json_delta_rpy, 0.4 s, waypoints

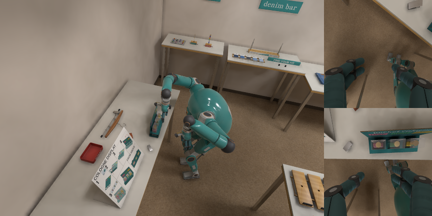R 408 187 215, 0 0 -100, -29 -96 0, 61, tips 0 -39 145, 12 39 147, -12 39 147. L 288 435 195, 0 0 -100, 17 -99 0, 61, tips 0 40 146, 12 -38 147, -12 -38 147. Base. Camera 581 1285 1307, -10 -74 -67, -99 9 6

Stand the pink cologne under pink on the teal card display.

{"done": true}
